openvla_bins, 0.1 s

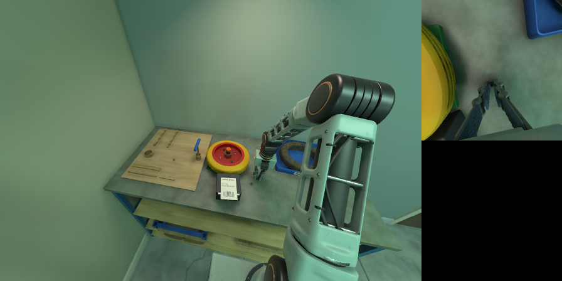R 265 205 792, 0 75 66, 97 15 -18, 12. Base. Camera 1594, 0 -76 -65

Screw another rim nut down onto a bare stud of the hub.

128 124 125 128 122 123 0 128 128 128
